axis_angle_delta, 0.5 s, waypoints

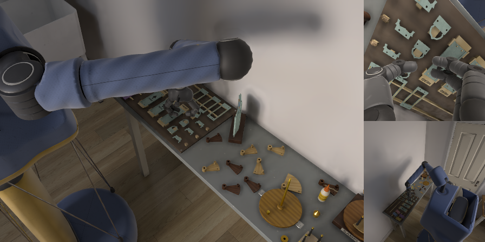R 624 -138 847, 1 -1 -100, -65 76 -1, 29, tips 0 -26 158, 15 25 160, -15 25 160. Base. Camera 58 -1063 2033, 34 56 -75, 82 -57 -5

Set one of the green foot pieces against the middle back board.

position: 3.2 -5.6 -0.1; rotation: 0.00 0.02 1.00 40.8; gripper: 2.2; thumb: 0.0 0.2 0.0; index: 0.0 -0.4 0.0; middle: 0.0 -0.5 -0.1
base: 0.0 0.0 0.0
